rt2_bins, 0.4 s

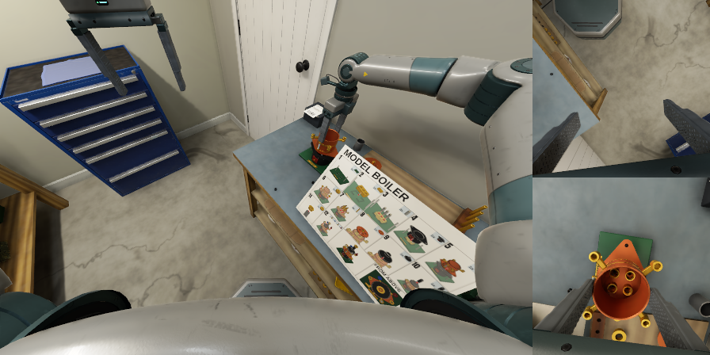R 720 -270 162, 0 0 -100, 59 -81 0, 84. L 568 276 442, 0 0 -100, -16 99 0, 128. Base. Camera 132 0 659, 59 0 -81, 0 -100 0

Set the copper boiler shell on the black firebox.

0 128 128 116 128 128 128 99 128 128 128 128 128 128 0 128 128 128
